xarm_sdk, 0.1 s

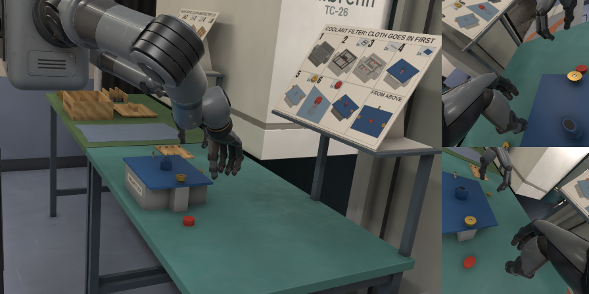R 458 -182 967, 0 -1 -100, 82 58 0, 36, tips 17 21 124, 26 72 124, 6 73 125, -15 73 121. L 502 82 969, 0 0 -100, -77 64 0, 54, tips 17 -11 124, 27 -82 125, 6 -82 125, -16 -82 121. Base. Camera -104 -1200 1366, 46 84 -28, 89 -45 10
right.set_servo_cartesian([458.0, -181.7, 966.9, -179.8, 0.3, 125.2])
right.set_gripper_position(315)
right.move_thumb(16.8, 20.6, 123.5)
right.move_index(25.8, 72.3, 124.4)
right.move_middle(5.6, 73.1, 125.0)
right.move_ring(-14.9, 72.6, 121.4)
left.set_servo_cartesian([501.5, 81.6, 968.9, -179.8, 0.1, -129.9])
left.set_gripper_position(479)
left.move_thumb(16.7, -11.2, 123.7)
left.move_index(26.7, -81.7, 124.6)
left.move_middle(5.6, -82.0, 124.6)
left.move_ring(-15.7, -82.1, 120.7)
base.move(0.0, 0.0, 0.0)

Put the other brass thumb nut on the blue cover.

right.set_servo_cartesian([457.9, -181.7, 966.6, -179.8, 0.3, 125.2])
right.set_gripper_position(318)
right.move_thumb(16.7, 20.2, 123.7)
right.move_index(25.9, 72.3, 124.3)
right.move_middle(5.6, 73.2, 125.0)
right.move_ring(-14.9, 72.2, 121.3)
left.set_servo_cartesian([532.7, 125.8, 968.8, -179.8, 0.0, -122.9])
left.set_gripper_position(478)
left.move_thumb(16.8, -11.3, 123.7)
left.move_index(26.7, -81.2, 124.4)
left.move_middle(5.6, -82.7, 124.9)
left.move_ring(-15.4, -82.3, 120.7)
